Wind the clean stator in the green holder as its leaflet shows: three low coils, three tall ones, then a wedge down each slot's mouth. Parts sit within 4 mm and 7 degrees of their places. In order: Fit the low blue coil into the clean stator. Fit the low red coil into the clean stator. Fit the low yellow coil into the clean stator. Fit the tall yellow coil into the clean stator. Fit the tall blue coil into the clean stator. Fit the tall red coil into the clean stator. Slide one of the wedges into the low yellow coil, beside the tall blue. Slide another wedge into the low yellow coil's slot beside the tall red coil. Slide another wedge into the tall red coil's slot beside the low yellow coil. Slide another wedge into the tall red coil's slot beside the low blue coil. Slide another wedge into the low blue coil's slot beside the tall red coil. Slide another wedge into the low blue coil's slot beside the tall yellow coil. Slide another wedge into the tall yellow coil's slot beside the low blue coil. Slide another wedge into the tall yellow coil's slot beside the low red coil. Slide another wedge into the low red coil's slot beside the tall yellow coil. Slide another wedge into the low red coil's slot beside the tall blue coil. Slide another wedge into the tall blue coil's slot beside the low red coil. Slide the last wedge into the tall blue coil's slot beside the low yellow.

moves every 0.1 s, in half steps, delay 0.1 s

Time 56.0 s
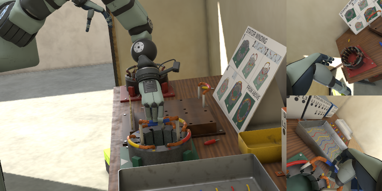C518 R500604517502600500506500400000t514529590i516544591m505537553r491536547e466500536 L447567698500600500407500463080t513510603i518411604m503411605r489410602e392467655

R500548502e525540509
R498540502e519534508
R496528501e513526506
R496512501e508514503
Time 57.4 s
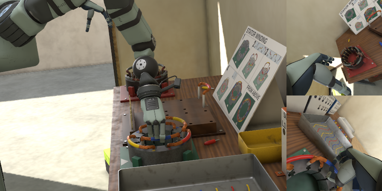C518 R500616518502600500506500400002t514527590i516546592m505537553r491536547e472509537 L447567698500600500407500463080t513510603i518411604m503411605r489410602e393467655

R498474500t500493500i499509499m500499503r500499502
R498456504498498500500t500493501i499510500m500499506r500499504
R507442523498490500500t500496500m500499507r500498505
R518440549500480500500t500501500m500500505r500499505
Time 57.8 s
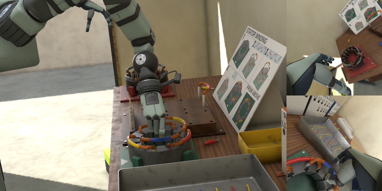C518 R500613518502600500506500400009t514523590i515551591m505537554r491535548e470505537 L448567698500600500407500463080t513510603i518411604m503411605r489410602e393467655

R536458585500464500500m500500504r500500504
R546480613500452500500r500500503
R553494626500448502500
R553498626500448500500
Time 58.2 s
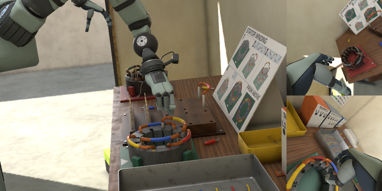C518 R508602535502600500532499405012t514522590i515557591m505536561r492534554e469498547 L447567698500600500407500463080t513510603i518411604m503411605r489410602e393467655

R553500626502446500500
R553498626502446500500
R551498623500446500500
R553498626500446500500
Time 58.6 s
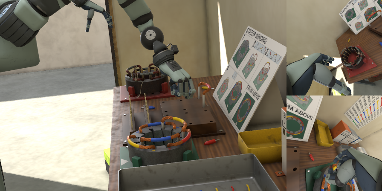C518 R521602562501600501567500425011t514523590i515557591m505536562r492534555e471499562 L447567698500600500407500463080t513510603i518411604m503411605r489410602e393467655

R553500626502446500500
R553500624502448498500
R553498626502446498500
R553500624502446500500
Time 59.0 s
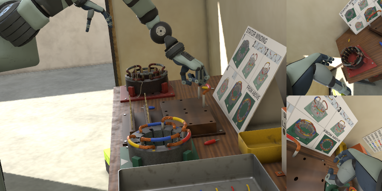C518 R533602590501600501591500458011t514523590i515557591m505536562r492534555e472503575 L447567698500600500407500463080t513510603i518411604m503411605r489410602e393467655

R550506617500450500500
R547516609500452500500
R533536577502466498500
R519552543502480498500
